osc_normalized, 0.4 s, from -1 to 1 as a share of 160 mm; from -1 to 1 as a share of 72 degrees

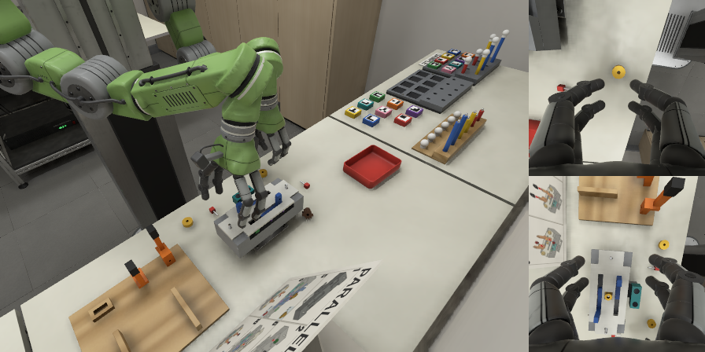R 503 -16 132, 4 -29 -96, -99 -11 0, 90, tips 19 -53 147, 18 53 146, -18 53 147, -18 -53 147. L 380 192 68, 0 0 -100, -99 -12 0, 35, tips 18 26 146, 18 -25 146, -18 -26 147, -18 26 146. Base. Camera 857 -203 582, -56 45 -69, 66 75 -6

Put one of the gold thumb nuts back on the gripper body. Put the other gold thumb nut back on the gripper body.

[-0.178, -0.151, 0.004, 0.102, 0.026, 0.184, -0.43, 0.000, 0.000, 0.000, 0.000, 0.000, 0.000, 0.000, 0.000, 0.000, 0.000, 0.000, 0.000, -0.013, -0.009, -0.082, 0.001, 0.001, 0.030, 0.45, 0.000, 0.000, 0.000, 0.000, 0.000, 0.000, 0.000, 0.000, 0.000, 0.000, 0.000, 0.000, 0.000, 0.000, 0.000]
